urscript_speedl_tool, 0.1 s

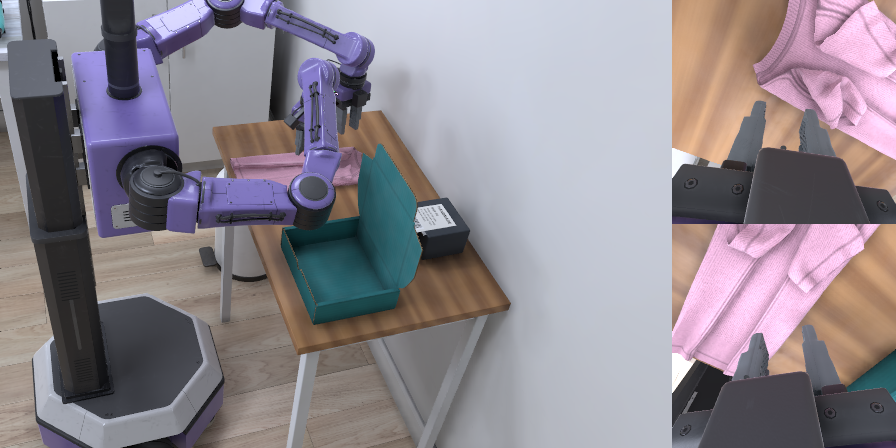R 69 1049 1393, -1 100 0, 91 1 -42, 36. L 166 1064 1541, 4 100 -8, -79 -1 -62, 36. Base. Camera 1151, 9 67 73, 99 -13 0

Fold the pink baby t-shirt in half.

speedl(in_tool([0.031, 0.061, 0.009, -0.02, 0.01, -0.44]), a=5) # right
rq_move(157) # right
speedl(in_tool([-0.012, -0.030, 0.020, -0.01, 0.08, 0.51]), a=5) # left
rq_move(157) # left
set_base([0.000, 0.000, 0.00])
